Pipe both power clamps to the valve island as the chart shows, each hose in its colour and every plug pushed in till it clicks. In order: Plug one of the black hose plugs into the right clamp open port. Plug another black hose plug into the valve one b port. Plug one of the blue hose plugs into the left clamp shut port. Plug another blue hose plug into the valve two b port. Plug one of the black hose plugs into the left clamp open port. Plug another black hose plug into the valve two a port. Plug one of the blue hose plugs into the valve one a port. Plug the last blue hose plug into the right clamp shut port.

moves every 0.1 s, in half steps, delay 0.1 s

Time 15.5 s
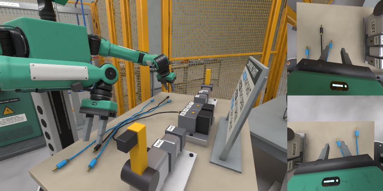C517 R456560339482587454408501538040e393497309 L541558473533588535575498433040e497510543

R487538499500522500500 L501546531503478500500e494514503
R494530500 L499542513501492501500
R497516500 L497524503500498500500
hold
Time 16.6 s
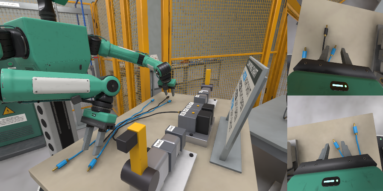C517 R453569339474587458415500553040e392502310 L541569480526587542585500447040e495512544

hold
hold
R497502500500496500500 L496502499500504500500
R496508502500488500500 L494506497500508500500
R496514502500478500500 L493512496500516500500
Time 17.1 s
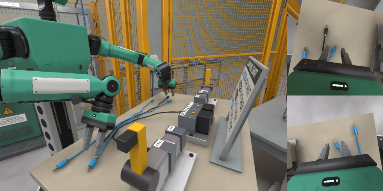C517 R453570339475587458414500552040e392502310 L541569480526587541584500446040e495512544

R497516503501468499500 L493516496500522500500
R499520501501464499500 L491520495500526500500
R499522501500464500500 L493522493499526499500
R499528501500474500500 L494528494499518499500
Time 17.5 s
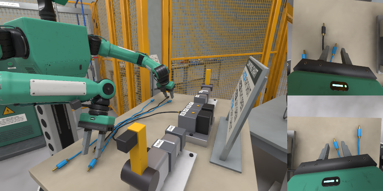C517 R453574339485587454405500532040e390502309 L540573479532587537575500434040e494512546

R499532501500486500496 L496532499500508500496
R497526500 L497526500
R497516500500498500494 L499514499500502500494
R497508500 L497508500
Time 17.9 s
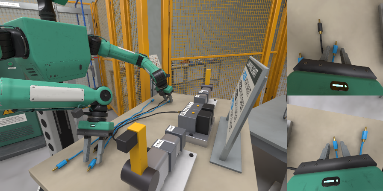C517 R453580339490587452402500519036e390504309 L540580478535587534569500428036e493514547

R499504501 L497504500
hold
hold
R499498499500500500470 L497498500500500500470
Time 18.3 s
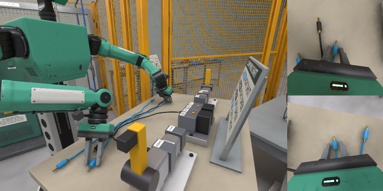C517 R453581339491587452402500519030e390505310 L540581478536587534569500427030e493515546

hold
R497498500
hold
hold
hold
